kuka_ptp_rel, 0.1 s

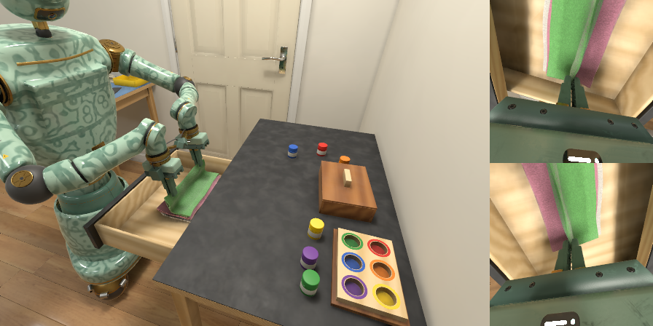R joints 66 21 -62 94 90 -121 9, 544 -98 776, 15 0 -99, 99 1 15, 4. L joints 76 23 -76 92 92 -109 11, 547 85 775, 16 1 -99, -99 -1 -16, 4. Torso joints 229. Base. Camera 954 -589 1298, -26 79 -56, 95 31 1

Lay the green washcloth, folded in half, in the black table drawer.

R: PTP_REL {A1 -0.89, A2 0.19, A3 0.04, A4 0.98, A5 -0.94, A6 -0.07, A7 0.48}
R: GRIP(0.0)
L: PTP_REL {A1 -0.63, A2 0.43, A3 -0.30, A4 1.37, A5 -1.36, A6 0.41, A7 0.80}
L: GRIP(0.0)
